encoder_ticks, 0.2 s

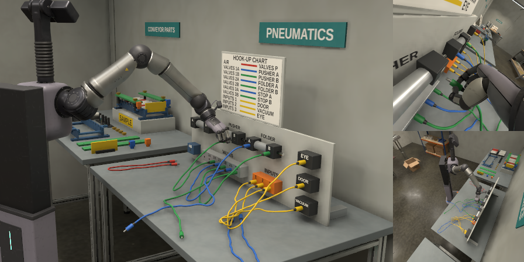R joints 146 33 -31 87 112 41 -44, 409 -593 1031, 29 -18 -94, -53 -85 0, 1, tips 15 29 90, 15 48 91, 5 38 53, -8 36 47. Torso joints 825. Base. Camera -1159 -1370 1488, 84 49 -23, 50 -86 1
3704,2423,1699,3039,3319,2513,1550,1,15,29,90,15,48,91,5,38,53,-8,36,47,825,0,0,2048

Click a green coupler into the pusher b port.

3695,2430,1712,3016,3326,2524,1537,0,18,51,75,20,27,74,5,38,53,-8,35,48,825,0,0,2048
